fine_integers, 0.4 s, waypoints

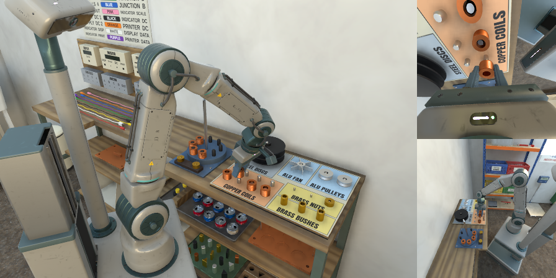R 401 156 64, -17 30 -94, -88 -47 1, 32. Base. Camera 78 -622 668, 23 84 -49, 96 -29 -4
40130,15584,6372,-25102,15142,4508,3208,0,0,0

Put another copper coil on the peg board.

40111,15600,3818,-25103,15142,4521,2039,6,2,1
